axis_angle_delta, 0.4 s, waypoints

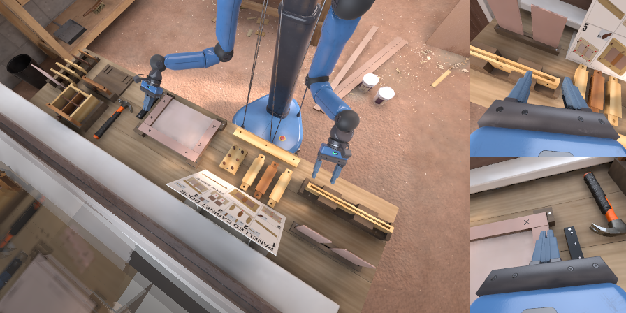R 553 -458 860, 79 -3 -61, -2 -100 2, 2. L 470 419 927, 75 16 -64, 21 -98 0, 60. Base. Camera 797 289 1739, -26 -24 -93, -52 85 -7

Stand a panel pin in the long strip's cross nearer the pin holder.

right position: 3.4 1.7 0.1; rotation: -0.72 -0.13 -0.68 0.1; gripper: 0.0
left position: 0.0 0.0 0.0
base: 0.0 0.0 0.0
